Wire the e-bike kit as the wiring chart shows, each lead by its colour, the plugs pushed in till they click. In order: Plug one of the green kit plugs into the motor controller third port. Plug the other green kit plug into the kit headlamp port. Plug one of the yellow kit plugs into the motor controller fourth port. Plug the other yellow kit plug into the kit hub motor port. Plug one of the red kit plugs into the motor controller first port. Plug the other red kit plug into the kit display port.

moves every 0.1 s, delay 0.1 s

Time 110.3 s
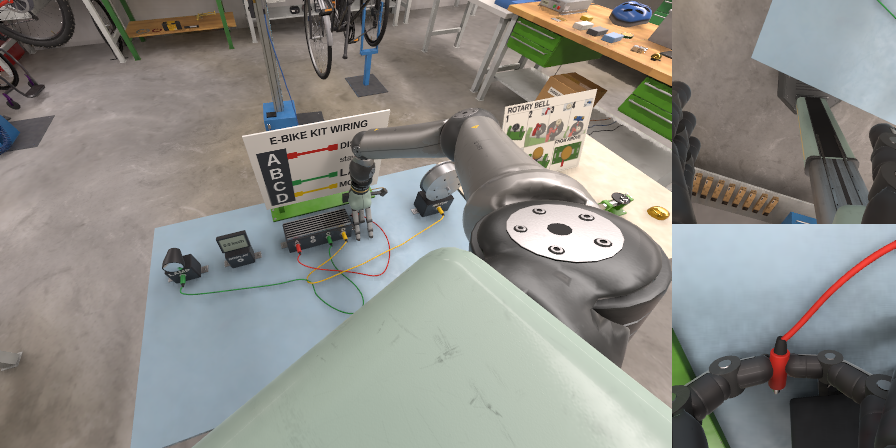C554 R519686399499600499525499403006t500484628i523591638m500508629r477591639e563571356 L400558260500600500579500562126t500576645i523426647m500426647r477426647e391487186 E462554

R522464476
R525466464
R518476451
R506488443
R489495442499501500500
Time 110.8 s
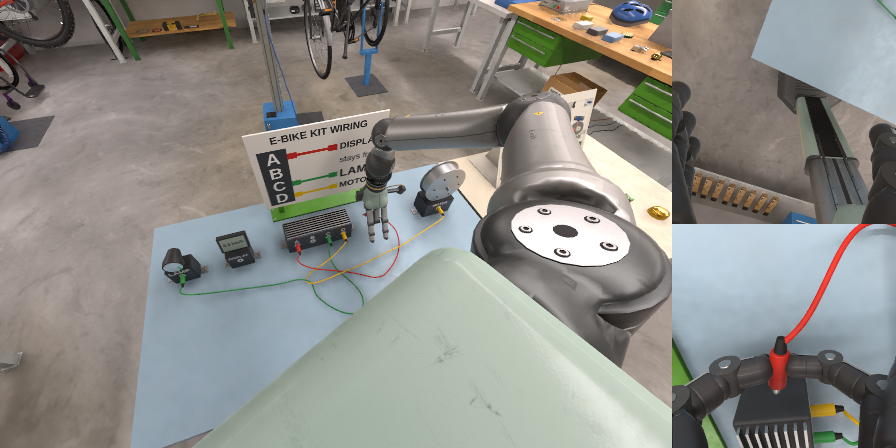C554 R528669384498600501524501403006t500484628i523589640m500508629r477589640e584561350 L400558260500600501579500562126t500576645i523426647m500426647r477426647e390488185 E462554

R473498447499503500500e493501504
R461499452499509500500
R455499458500516500500
R452500462500524500500
R449499467500530501500
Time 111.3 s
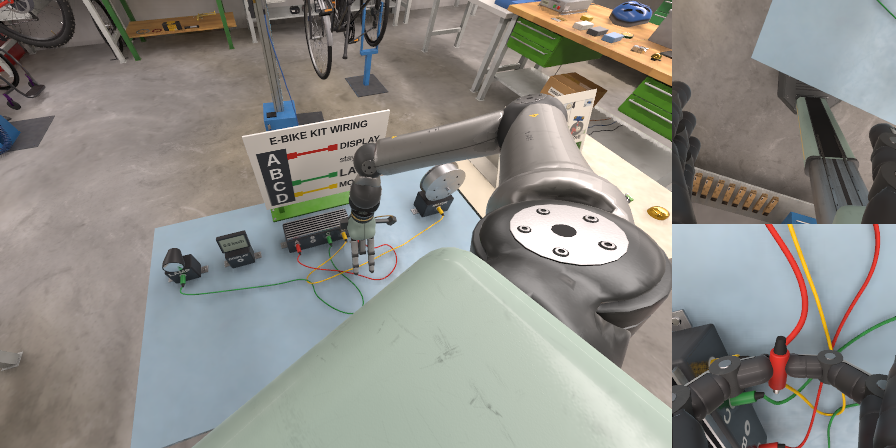C554 R516668359498600500514500401006t500484628i523589640m500508629r477589640e580564352 L400558261500600500579500562126t500576645i523426647m500426647r477426647e390488186 E462554

R447499469500533501500
R445499473500533500500e441514511
R443499476500533500500e434505510
R442499479500533500500e431495507
R443500482500533500500e430491501
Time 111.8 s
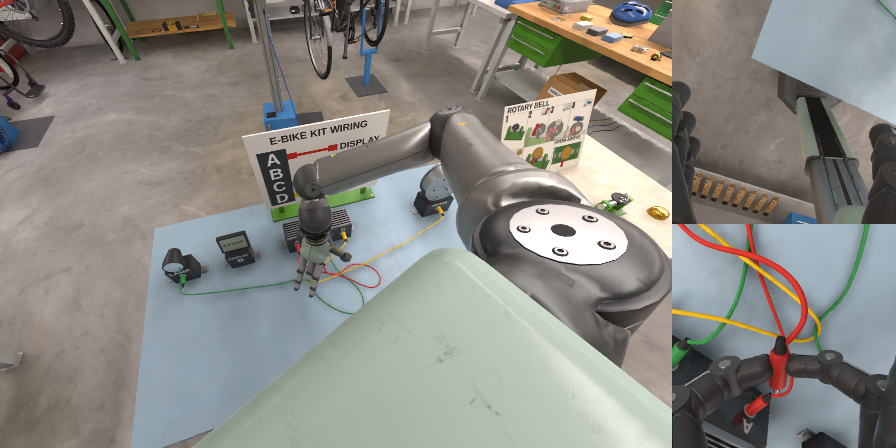C554 R484668341498600501453500412006t500484628i523589640m500508629r477589640e551571358 L400558260500600500579500562126t500576645i523426647m500426647r477426647e391487186 E462554

R442500484501532501500e433496494
R442504486501527501500e438505487
R442509489500521501500e438502482
R442514495500512501500e440503477
R444517500501505501500e447508473
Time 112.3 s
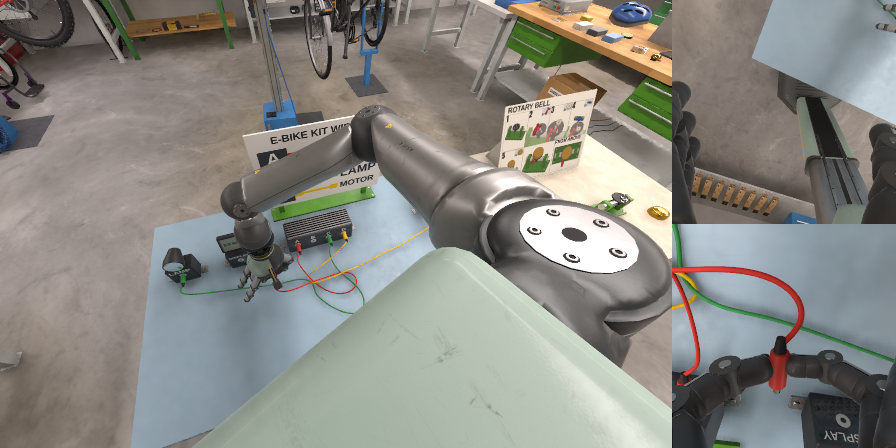C554 R452671333499600502414500448006t500484628i523589640m500508629r477589640e515570354 L400558260500600501579500562126t500576645i523426647m500426647r477426647e391487186 E462554

R456517506
R469515511
R483511512
R494506508
R500502504
